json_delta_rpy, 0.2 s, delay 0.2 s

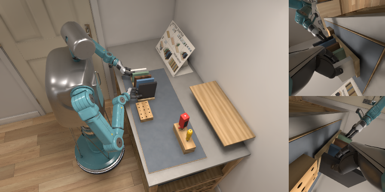R 413 -8 86, 89 1 -46, -1 100 0, 11, tips 16 35 124, 21 60 126, 5 60 124. L 411 233 87, 89 1 -46, -1 100 0, 11, tips 15 -35 124, 21 -60 125, 4 -60 125. Base. Camera 198 -923 1219, 16 61 -78, 97 -26 0

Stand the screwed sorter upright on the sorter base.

{"right": {"position": {"x": -2.4, "y": 0.2, "z": -4.6}, "rotation": {"roll": -0.2, "pitch": -0.5, "yaw": 0.0}, "grip": 0.00}, "left": {"position": {"x": -2.5, "y": -0.4, "z": -3.1}, "rotation": {"roll": -0.1, "pitch": -0.4, "yaw": 0.4}, "grip": 0.00}}
